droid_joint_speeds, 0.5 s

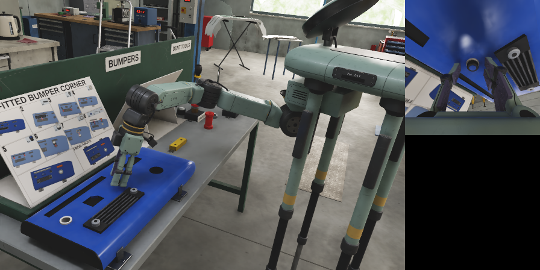R joints -42 104 -88 64 -89 84 -143, 417 681 102, 10 29 -95, -94 35 0, 50. Torso joints 593. Base. Camera -306 1137 626, 60 -69 -41, -72 -69 9

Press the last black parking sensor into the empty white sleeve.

[0.39, 0.06, 0.16, 0.54, 0.02, 0.03, 0.54, 0.58, 0.002, 0.000, 0.000, 0.000]
